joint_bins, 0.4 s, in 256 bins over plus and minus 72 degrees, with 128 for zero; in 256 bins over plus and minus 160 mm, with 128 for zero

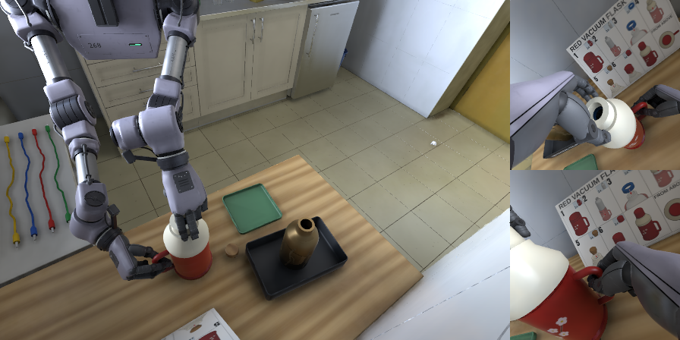R joints 49 -18 35 51 -36 4, 712 116 87, 3 91 -42, 100 -3 -1, 0, tips 16 46 123, 21 53 126, 5 43 123, -12 43 56, -28 41 51. L joints 48 -15 76 -24 -89 18, 680 177 225, 0 -1 -100, -96 -28 1, 69, tips 15 -4 124, 24 -88 126, 5 -89 125, -11 -40 66, -27 -38 59. Torso joints 380. Base. Camera 1031 241 776, -65 18 -74, 19 98 7

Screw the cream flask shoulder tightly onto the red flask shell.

128 128 128 128 128 128 0 128 128 128 128 128 128 128 128 128 128 128 128 128 128 128 142 122 91 93 114 206 184 128 128 128 128 128 128 128 128 128 128 128 128 128 128 128 128 128 128 128
